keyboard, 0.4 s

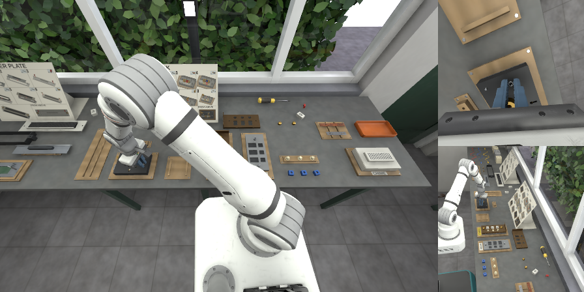R -349 690 351, -1 100 0, -28 0 -96, 10. Base. Camera 742, 0 84 54, 100 0 0

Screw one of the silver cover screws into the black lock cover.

> r1 z15
